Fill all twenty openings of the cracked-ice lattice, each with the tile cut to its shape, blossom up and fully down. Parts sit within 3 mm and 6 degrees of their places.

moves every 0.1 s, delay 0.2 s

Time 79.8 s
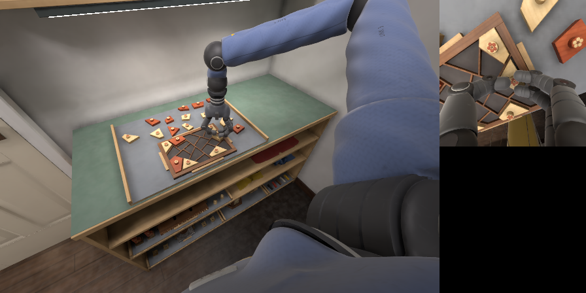C547 R500645401500600496600500496005t500485658i515511659m485513659e600521387

Rt500501500i500500501m500498500
R500502498t500496501i500506501m500504501
Rt500491501i500512501m500510501
Rt500489501i500514501m500512500
Rt500491501i500512501m500510500
Rt500492501i500506500m500507500
Rt500493502i500502500m500503501
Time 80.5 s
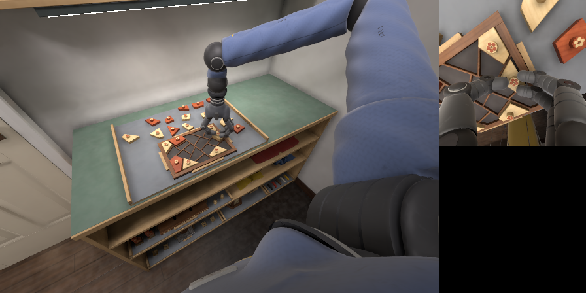C547 R501646401499600496600500496021t500478657i515522660m485522660e601521387

R499498499
R499490499t500495503m500500501
R500483499t500497502
R500480499502500500500t500501500m500499500
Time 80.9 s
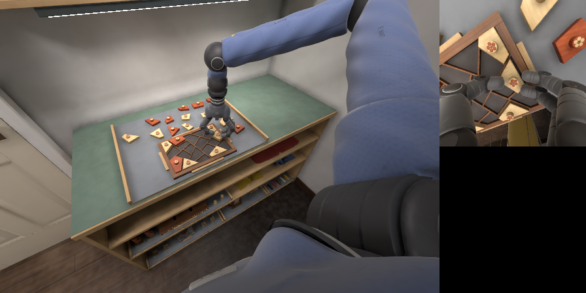C547 R500645401499600496600501496032t500472658i515525660m485526660e601520387

R500483499503500499500t500503499
R499489499
Rt500502499
R499498500501500500500
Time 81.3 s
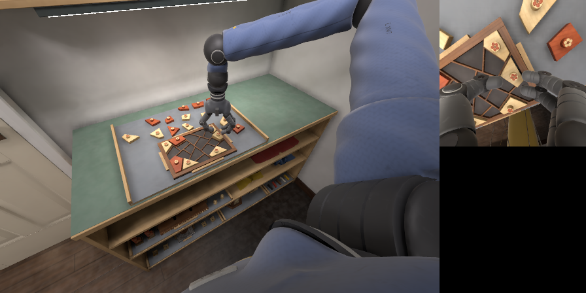C547 R501639401500600499600500496031t500472659i515525660m485526660e601518386

Rt500501500
hold
hold
hold
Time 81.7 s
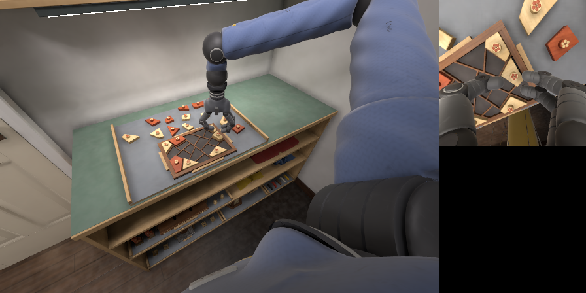C547 R500638401500600500600500496030t500473659i515525660m485525660e602517385

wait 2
R500500499498500501500
R500501500496500503500
R500502500494500506500
R501503500492500507500
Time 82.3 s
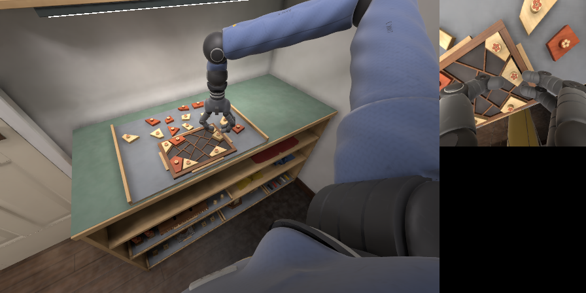C547 R500639402498600497600502496029t500473659i515525660m485525660e603519385

R501502500494500505500
R500501500497500503500
hold
R500499498499500501500
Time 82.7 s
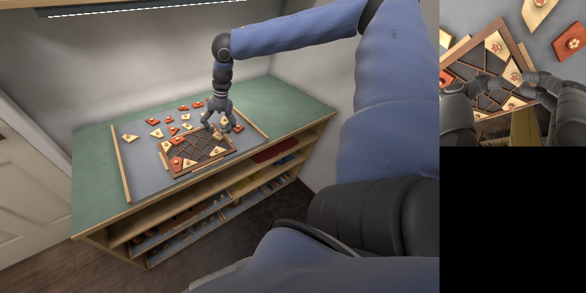C547 R500640402491599489600509496029t500473659i515525660m485525660e608523384

hold
hold
hold
hold
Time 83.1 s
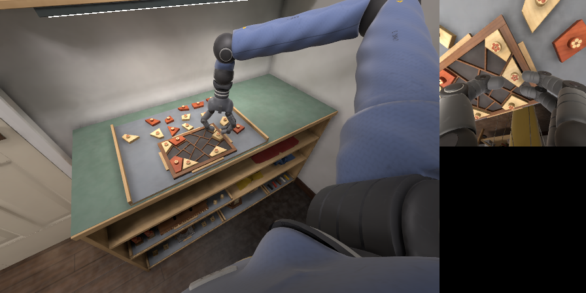C547 R500640402490599488599509495029t500473659i515525660m485525660e609523384

hold
hold
hold
R499498499
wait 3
R500505498t500505500i500495500m500495500e498502501
R500510497e497504502
R499509497i500495500m500495500
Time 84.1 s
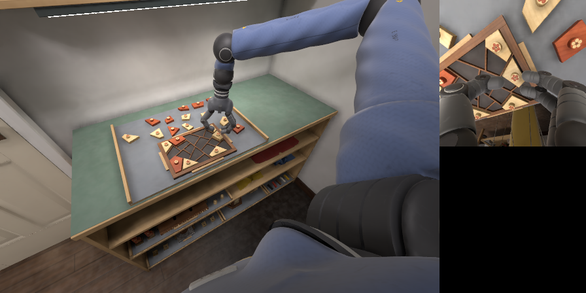C547 R500641402490599488599509495028t500474659i515525660m485525660e609523384

R499505498t500503500i500495500m500494500
Rt500502500i500495500m500495500
R500500498t500503500i500495500m500495500
Rt500503500i500495500m500494500
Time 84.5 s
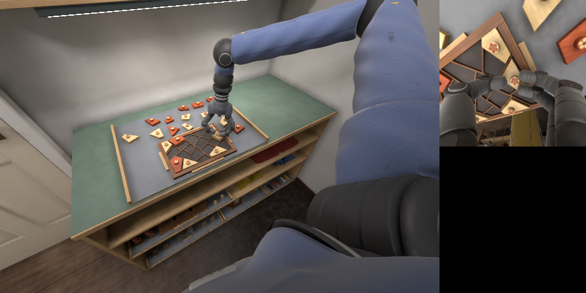C547 R500644401490599488599509495017t500479659i515518660m485518660e608524385

Rt500504500i500495500m500495500
Rt500504500i500495500m500494500
Rt500504500i500495500m500494500
Rt500504500i500495500m500494500
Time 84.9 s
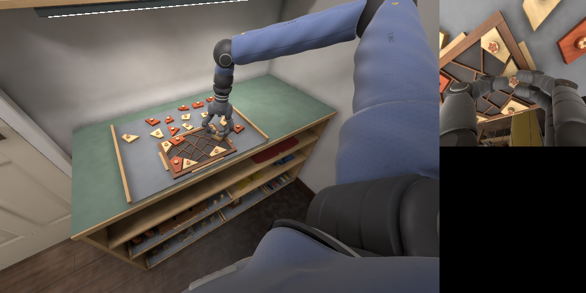C547 R500644401490599488599509495007t500483659i515513660m485512661e608524385

Rt500500499i500498500m500499499
Rt500501498i500498498m500498497
Rt500503498m500497497
R499499499t500503498i500498498
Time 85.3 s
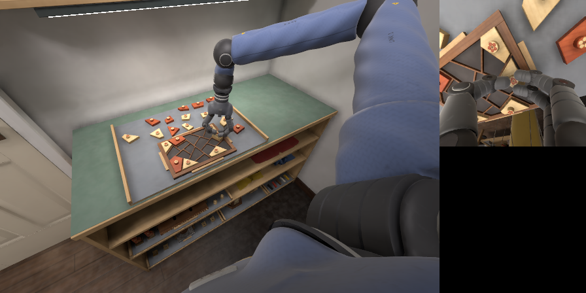C547 R500644401490599488599509495005t500484659i515511661m485511661e608524385

Rt500503499i500497499
R499497499m500496498
R499494499
R499490499
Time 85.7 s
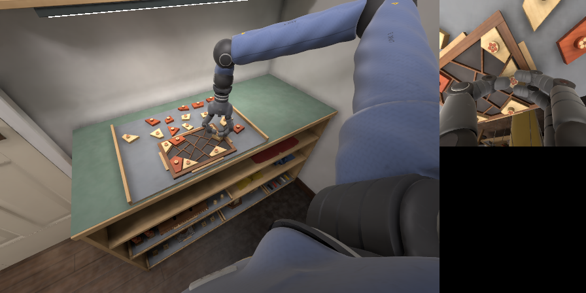C547 R500644401490599488599509495005t500484659i515511661m485511661e608524385

R500487498
R500486498
R500486499
R499489499
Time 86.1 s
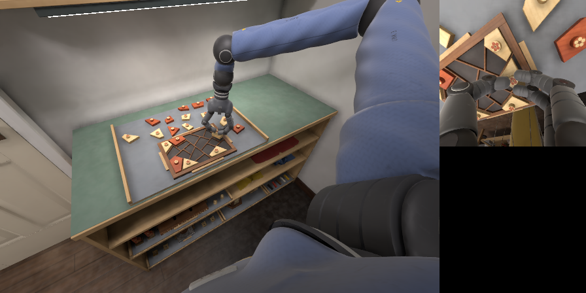C547 R500640401490599488599510495005t500484659i515511661m485511661e609523384

R500492499
hold
hold
hold
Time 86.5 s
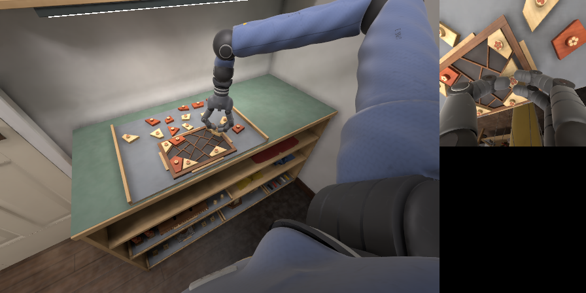C547 R500637401490599488599510495005t500484659i515511661m485511661e609522383

R499497498502500498500
R499497498505499497500
R499502497508498495500e488492503
R500508497509497494500
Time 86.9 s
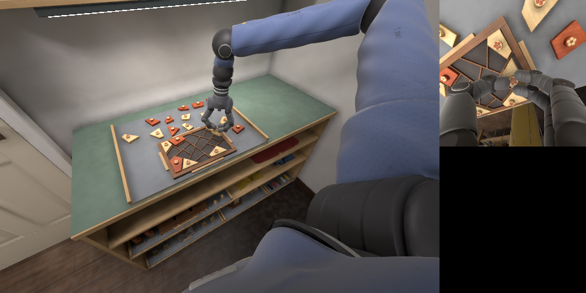C547 R500637401492599491600508496005t500484659i515511661m485511661e608521384

R499509498507498495500
R500506499504499497500
R500503499
hold
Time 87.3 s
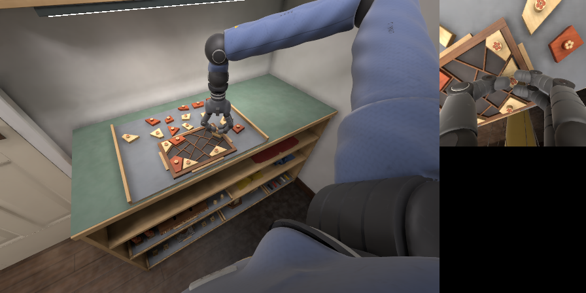C547 R501640401499600500600501499005t500484659i515511661m485511661e603518385

R500499498
hold
hold
hold
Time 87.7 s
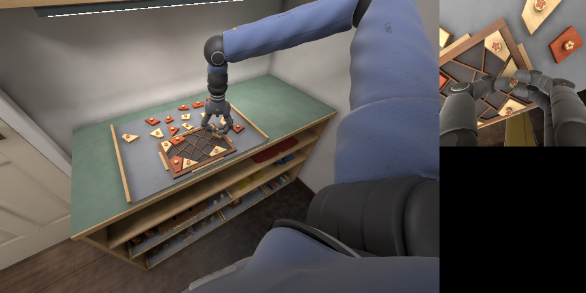C547 R500641401499600500600501500005t500484659i515511661m485511661e602518386

hold
R500504499501499501500
R501508499
R501509499
R499507499
R499506499
